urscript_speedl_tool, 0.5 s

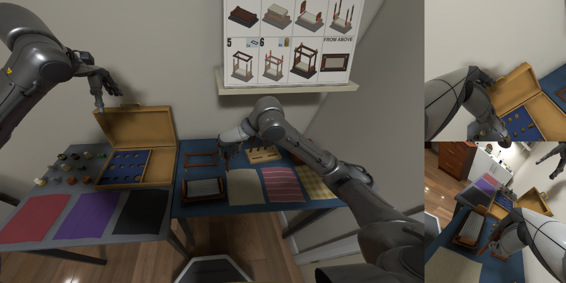R 59 447 355, 1 100 0, -100 1 7, 0, tips 17 41 134, 27 60 136, 6 53 133, -11 47 60. L -357 259 459, 0 100 0, 7 0 -100, 104, tips 9 10 133, 25 -112 135, 7 -113 135, -11 -113 131. Base. Head -4 45. Camera 631, 0 71 70, 100 0 0

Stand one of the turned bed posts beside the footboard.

speedl(in_tool([0.017, 0.044, 0.004, 0.00, 0.00, -0.15]), a=5) # right
rq_move(255) # right
set_thumb([0.000, -0.006, 0.004]) # right
set_index([0.001, 0.004, 0.002]) # right
set_middle([0.001, 0.002, 0.000]) # right
set_ring([0.000, 0.000, 0.000]) # right
speedl(in_tool([-0.001, 0.000, 0.000, 0.00, 0.00, 0.00]), a=5) # left
rq_move(0) # left
set_thumb([0.000, 0.000, 0.000]) # left
set_index([0.000, 0.000, 0.000]) # left
set_middle([0.000, 0.000, 0.000]) # left
set_ring([0.000, 0.000, 0.000]) # left
set_base([0.000, 0.000, 0.000])
set_head([0.00, 0.00])
